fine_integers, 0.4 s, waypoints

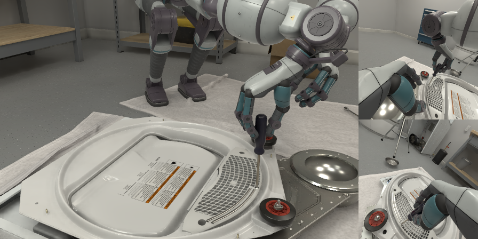R 956 -99 266, 1 1 -100, -36 -93 -1, 14, tips 21 40 153, 33 76 154, 8 73 154. L 824 96 283, -7 -71 -70, -100 9 0, 46, tips 21 -25 153, 34 -91 155, 9 -92 154. Camera 1542 -504 600, -86 30 -41, 33 94 0
95633,-9873,26608,-30794,5799,-111,1412,2074,4012,15291,3348,7591,15400,802,7338,15396,82432,9643,28291,16622,-18254,6921,4646,2141,-2457,15323,3378,-9119,15454,933,-9168,15424

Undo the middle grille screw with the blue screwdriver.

95629,-9835,26209,-30772,5789,-114,28,2259,5889,14701,3051,6202,14919,900,6679,15174,82436,9638,28273,16627,-18249,6920,4690,2159,-2407,15327,3376,-9128,15453,936,-9175,15420
